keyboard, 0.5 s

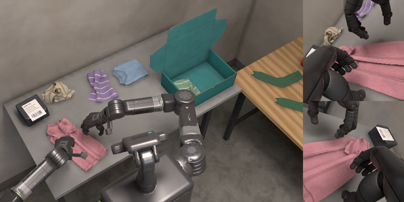R -225 1471 905, -5 100 1, -100 -5 8, 47, tips 15 16 125, 21 78 125, 4 78 125, -13 78 122, -28 80 109. L -320 1471 805, 0 99 12, 3 12 -99, 47, tips 15 -16 125, 21 -77 126, 4 -78 125, -13 -78 122, -28 -80 109. Base. Camera 1560, 3 80 60, 100 -3 0

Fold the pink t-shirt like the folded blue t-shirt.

R> d42 f29 s48 e5 x1 L> d52 f28 s35 k3 q11 x1
